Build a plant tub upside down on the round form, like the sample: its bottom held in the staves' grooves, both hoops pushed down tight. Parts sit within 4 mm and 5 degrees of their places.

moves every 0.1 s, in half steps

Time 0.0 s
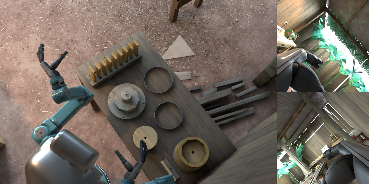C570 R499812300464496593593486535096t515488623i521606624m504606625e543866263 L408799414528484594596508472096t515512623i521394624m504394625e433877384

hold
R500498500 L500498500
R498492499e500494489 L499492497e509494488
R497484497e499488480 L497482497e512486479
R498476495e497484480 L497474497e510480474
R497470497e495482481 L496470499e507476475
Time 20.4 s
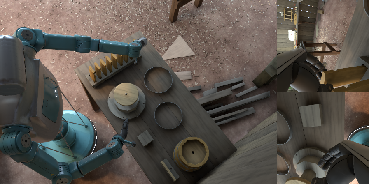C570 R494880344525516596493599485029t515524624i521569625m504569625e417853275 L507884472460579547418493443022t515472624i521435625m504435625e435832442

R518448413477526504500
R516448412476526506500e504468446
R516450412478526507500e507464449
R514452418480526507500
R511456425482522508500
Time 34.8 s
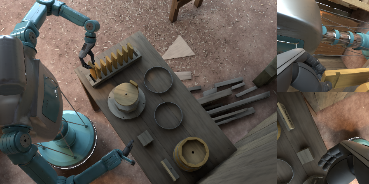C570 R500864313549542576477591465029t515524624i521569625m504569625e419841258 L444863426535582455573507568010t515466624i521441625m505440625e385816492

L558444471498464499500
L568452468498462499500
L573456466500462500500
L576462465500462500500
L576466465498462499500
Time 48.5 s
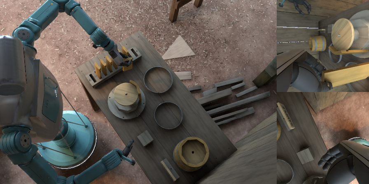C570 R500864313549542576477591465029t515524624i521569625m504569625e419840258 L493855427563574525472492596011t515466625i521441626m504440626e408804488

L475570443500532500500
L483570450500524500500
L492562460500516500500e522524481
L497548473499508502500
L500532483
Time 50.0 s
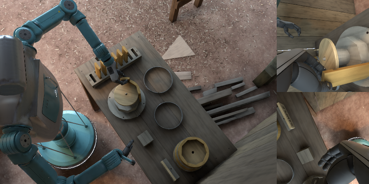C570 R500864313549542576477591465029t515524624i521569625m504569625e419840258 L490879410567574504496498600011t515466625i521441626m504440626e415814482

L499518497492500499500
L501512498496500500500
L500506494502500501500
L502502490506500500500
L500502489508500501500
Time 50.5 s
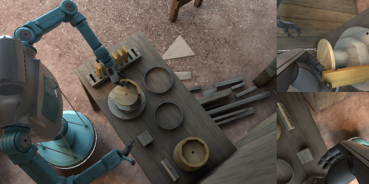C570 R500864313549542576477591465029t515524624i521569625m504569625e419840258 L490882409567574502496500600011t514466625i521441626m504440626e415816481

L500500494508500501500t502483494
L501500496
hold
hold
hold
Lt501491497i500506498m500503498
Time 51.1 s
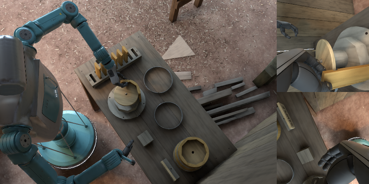C570 R500864313549542576477591465029t515524624i521569625m504569625e419840258 L490882408566574506496496600011t514467625i521441626m504440626e416817480

Lt500500501i500501500m500501500
Lt500501500i500499500m500499500
Lt500501500i500498500m500498500
Lt500501499i500497500m500497500
Lt500502500i500497500m500497500
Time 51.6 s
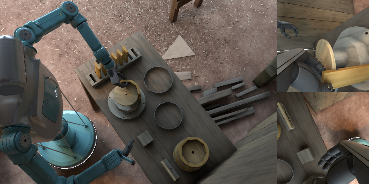C570 R500864313549542576477591465029t515524624i521569625m504569625e419840258 L490882408566574506496496600016t514469625i521438626m504438626e416817480

Lt501504500i500495500m500496500
Lt501503500
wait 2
Li500500499
Lm500500499
Lt500499500
hold
L498496499
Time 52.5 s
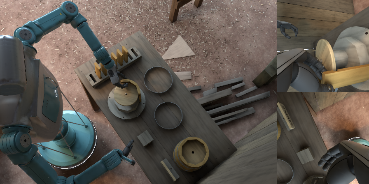C570 R500864313549542576477591465029t515524624i521569625m504569625e419840258 L490882408566574506496496600023t515472625i521434625m504434625e416817480

L498490499
L500480500
L503468499497502501500
L503462493495504502500
L505466487492506505500
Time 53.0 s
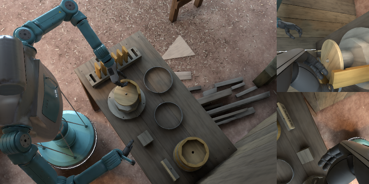C570 R500864313549542576477591465029t515524624i521569625m504569625e419840258 L490875407566575503497498600022t515472625i521434625m504434625e417813481

L505478482488508508500
L505488481486508508500
L503496480487508506500
L502500484488508504500
L501502487490508505500
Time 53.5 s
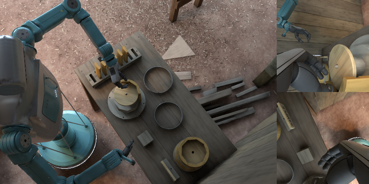C570 R500864313549542576477591465029t515524624i521569625m504569625e419840258 L491872402561578490505509599022t515472625i521434625m504434625e422806479

L497502490490508505500e501512496
L493504491490510503500e489528500
L487504495489514502500e477542504
L475504503487518501500e465546508
L465502514487520499500e456542513
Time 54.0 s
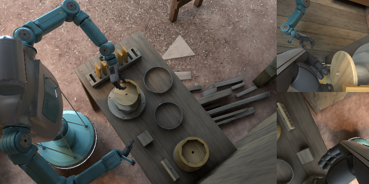C570 R500864313549542576477591465029t515524624i521569625m504569625e419841258 L488873400557579475516520597022t515472625i521434625m504434625e418814480

L453500527491526496500
L441502542493530495500
L434500554494534493500
L429500563497536490500
L427500568502536490500
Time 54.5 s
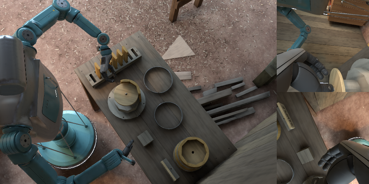C570 R500864313549542576477591465029t515524624i521569625m504569625e419841258 L472873411551574455543524587022t515472625i521434625m504434625e403818487

L427502568505536491500e460472526
L432506566505536491500e469470520
L438508562508536490500
L444512556510536491500
L454516547512534492500
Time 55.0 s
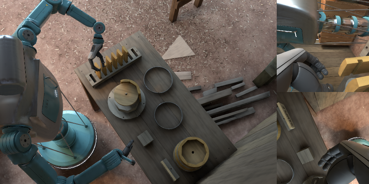C570 R500864313549542576477591465029t515524624i521569625m504569625e419840258 L454874428541572444571514569022t515472625i521434625m504434625e394811492

L466524534510528495500
L480530520508520497500
L490532509505512498500
L497530503
L500524500
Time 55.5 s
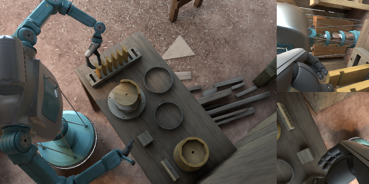C570 R500864313549542576477591465029t515524624i521569625m504569625e419840258 L448881434534574442582508557022t515472625i521434625m504434625e395813491

L502516501500500500500
L500508500
hold
hold
hold
Lt500494499i500504500m500504500
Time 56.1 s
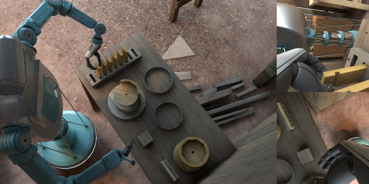C570 R500864313549542576477591465029t515524624i521569625m504569625e419840258 L448884434534574442582508557022t515472625i521434625m504434625e395814491

hold
Li500504500m500504500
Lt500496500i500504500m500504500
Lt500502500i500504500m500505500
Lt500499500i500501500m500500499
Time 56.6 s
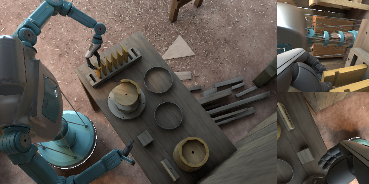C570 R500864313549542576477591465029t515524624i521569625m504569625e419840258 L448883434534574442582508557013t515468625i521439625m504440625e395814491

Lt501492497i500503498m500501499
Lt502484495i500506498m500501499
L500498500t502484495i499508497m500504499
L500492500i499509497
L500476500t501487496i499510497m500505498
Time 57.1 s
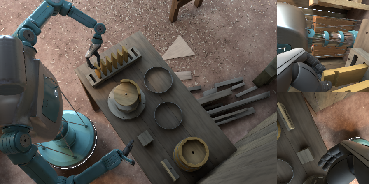C570 R500864313549542576477591465029t515524624i521569625m504569625e419840258 L448883434534574442582508557011t515465624i521439625m504439625e395814491

L500456500
L501438496500496500500
L505426491500490500500
L514424480500480500500
L525426462500472500500
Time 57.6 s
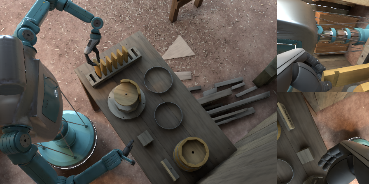C570 R500864313549542576477591465029t515524624i521569625m504569625e419840258 L450867432538574445577507564011t515465624i521440625m504439625e391806494

L539432449498466499500
L550440436498466499500e515490499
L559450430497468501500e535500492
L564458428500468500500
L563466430500470500500
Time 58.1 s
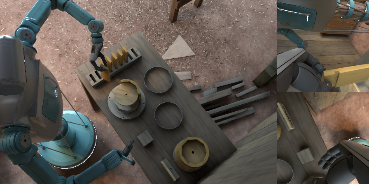C570 R500864313549542576477591465029t515524624i521569625m504569625e419840258 L464851415553574460554507584011t515465624i521440625m504439625e397805493

L561472436498472499500
L561478440498472499500
L559484446500472500500
L556488449500474500500
L552490454500476500500e554494471
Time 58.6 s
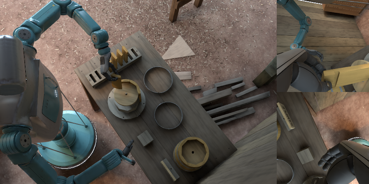C570 R500864313549542576476591465029t515524624i521569625m504569625e419840258 L481846399562574474531508595011t515465624i521440625m504439625e412807486

L551494457500476500500e552492471
L549496461500474500500
L549498461500474500500
L551500462501472498500
L551506462500470500500
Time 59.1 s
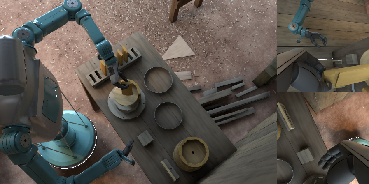C570 R500864313549542576477591465029t515524624i521569625m504569625e419841258 L495845389566574490508507599011t515465624i521440625m504439625e425807476

L553510462498466499500
L554514465500462500500
L551518468500462500500
L547522473500462500500t500487496
L541526477501460498500
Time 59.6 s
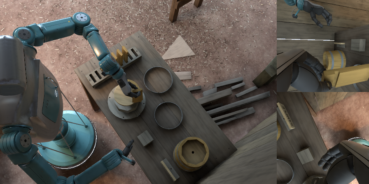C570 R500864313549542576476591465029t515524624i521569625m504569625e419841258 L508849380566574511475508596011t515465624i521440625m504439625e435816460

L535530481501460498500
L531530486500460500500
L525532490500460500500
L519534495502460501500
L514534497502460501500
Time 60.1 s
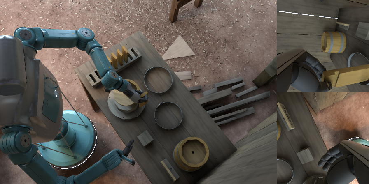C570 R500864313549542576476591465029t515524624i521569625m504569625e419841258 L516856377559574532445508583011t514465624i521440625m504439625e439826442

L510534497500462500500
L507534498500462500500
L504532501500462500500
L499528502500464500500
L497528503503466499500
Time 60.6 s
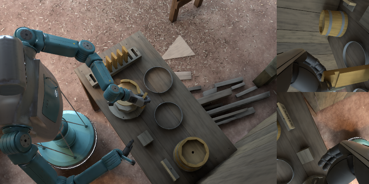C570 R500864313549542576476591465029t515524624i521569625m504569625e419841258 L517866377541575552417507555011t514465624i521440625m504439625e439831428

L492530503503472499500
L487536506500482500500
L485534507500492500500
L487524506500498500500
L492516503
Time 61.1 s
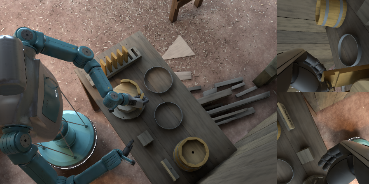C570 R500864313549542576477591465029t515524624i521569625m504569625e419841258 L514874379533574558410507542011t514465624i521440625m504439625e436835423

hold
hold
hold
L494504504e501498509
L489508506498500499500
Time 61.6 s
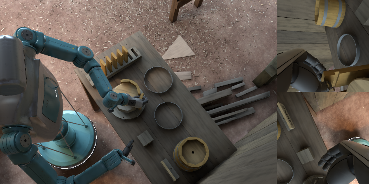C570 R500864313549542576477591465029t515524624i521569625m504569625e419841258 L513875380533574558410507542011t514465624i521440625m504439625e436835423

L487512506
L487518506499502502500
L490520503500502504500
L495520502503500508500
L497516501503500508500
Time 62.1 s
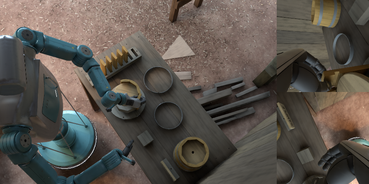C570 R500864313549542576477591465029t515524624i521569625m504569625e419841258 L510880381532575558410505543011t514465624i521440625m504439625e435837425

L497512501
L495508502498500499500
L492504503498500495500
L492502503497500492500
L492502503497500492500
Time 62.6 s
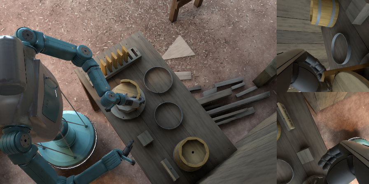C570 R500864313549542576477591465029t515524624i521569625m504569625e419841258 L509882381533575557410507543011t515465624i521440625m504440625e433838426

L495500502
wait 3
Lt501490497i500507498m500503499
L500500500t500497499i500502499m500501500
Lt500501500i500499500m500499500
Lt500501500i500499500m500499500
Lt500502500i500498500m500498500
Lt500502500i500498500m500497500
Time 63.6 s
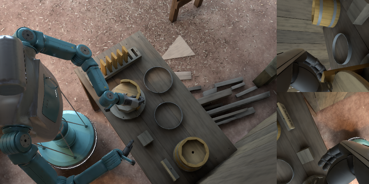C570 R500864313549542576477591465029t515524624i521569625m504569625e419841258 L509882382534575557410509543015t515468624i521437625m504438625e433839427

Lt500503500i500497500m500497500
Lt500503500
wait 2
Lt501501500
hold
L500498500
L500492500
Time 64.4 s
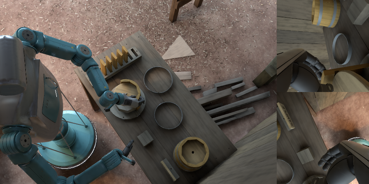C570 R500864313549542576477591465029t515524624i521569625m504569625e419841258 L508881382534575557410509543021t515471624i521435625m504435625e433839427

L500482500
L499462502499502502500
L499440504500508506500
L495422507498514512500e521464536
L491410512497522518500
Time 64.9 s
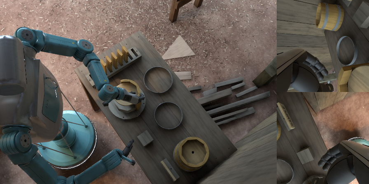C570 R500864313549542576477591465029t515524624i521569625m504569625e419841258 L508869382534577554412505548022t515471624i521435625m504435625e436834432

L488408519496526522500
L487414523493528523500
L483424528493530523500
L482434530492532521500
L481446533489534517500
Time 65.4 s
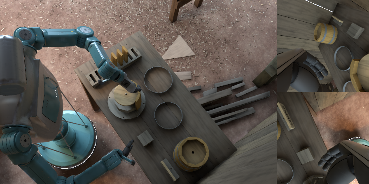C570 R500864313549542576477591465029t515524624i521569625m504569625e419841258 L504848388531586541429492570022t515471624i521435625m504435625e439824446

L479456537488534515500
L479466539487534512500
L479474539486534510500
L475484542486534508500
L473492543486536503500
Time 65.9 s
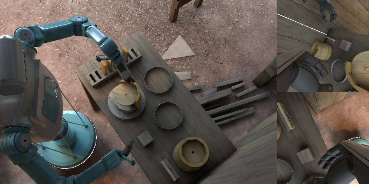C570 R500864313549542576477591465029t515524624i521569625m504569625e419840258 L497839399533593517460497591022t515471624i521435625m504435625e432820462

L471498542485536501500
L470504544485536501500
L468510544487536499500
L466516545486536497500
L464522544487536495500
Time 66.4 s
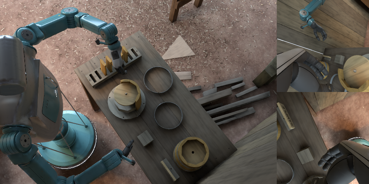C570 R500864313549542576477591465029t515524624i521569625m504569625e419840258 L489841410536593493492511599022t515471624i521435625m504435625e419821475

L463526546488536493500
L461528545488536491500
L459532546491536490500
L459536546492536488500
L457538546492536488500
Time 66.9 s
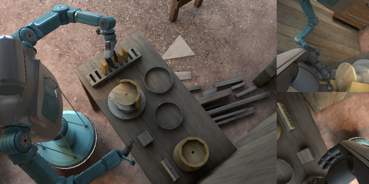C570 R500864313549542576477591465029t515524624i521569625m504569625e419840258 L478849422539588471527519594022t515471624i521435625m504435625e406824482

L456542543492536488500
L456546543494536487500
L454548542495536485500
L454548542496536483500
L455552539496536481500
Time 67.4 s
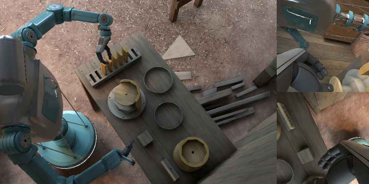C570 R500864313549542576477591465029t515524624i521569625m504569625e419840258 L465861433537580453559519579022t515471624i521435625m504435625e397827484

L459554536498534482500
L464558531500534483500
L469560525499532485500e500508496
L479558516500526489500
L489552511501518492500
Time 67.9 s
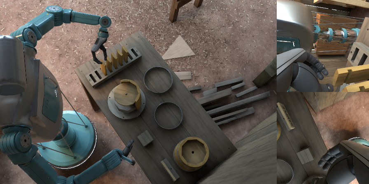C570 R500864313549542576477591465029t515524624i521569625m504569625e419841258 L457877439533574442580511559022t515471624i521435625m504435625e395829483

L496542505
L497532501503502499500
L500522500
L500514500
L500506500500500500500
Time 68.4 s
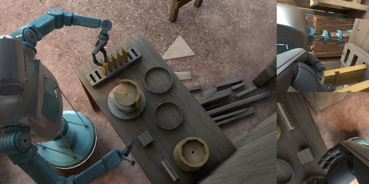C570 R500864313549542576477591465029t515524624i521569625m504569625e419840258 L457883440533574441582509557021t515471624i521435625m504435625e396832481

hold
L502500501
Lt500501500
Lt500502501
hold
L501500498
L497500497501502496500t500502500
L497500497
L499500497501500498500
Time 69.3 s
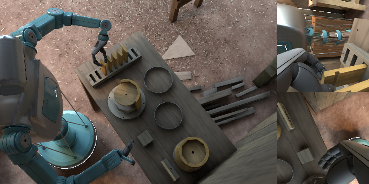C570 R500864313549542576477591465029t515524624i521569625m504569625e419841258 L457883439534574442582507557023t515473625i521435625m504435625e395832481

Lt500499500
hold
hold
Lt500494500i500505500m500505500
hold
